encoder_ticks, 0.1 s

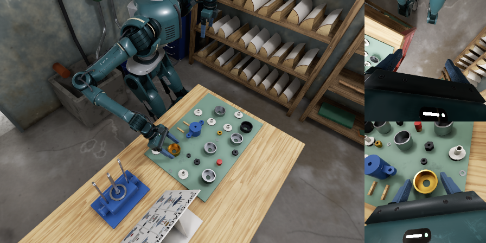R joints 122 123 -136 108 -91 34 -28, 367 -523 39, 73 12 -67, 16 -99 1, 74. L joints 110 35 -77 130 -62 98 -82, 271 98 273, 0 0 -100, 0 100 0, 110. Torso joints 383. Base. Camera 599 -1000 937, -23 56 -79, 91 41 2
3440,3448,504,3274,1009,2432,1728,74,3296,2452,1173,3527,1346,3159,1118,110,383,0,0,2048

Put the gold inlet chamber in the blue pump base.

3442,3447,494,3269,1011,2425,1723,34,3296,2452,1173,3527,1346,3159,1118,110,383,0,0,2048
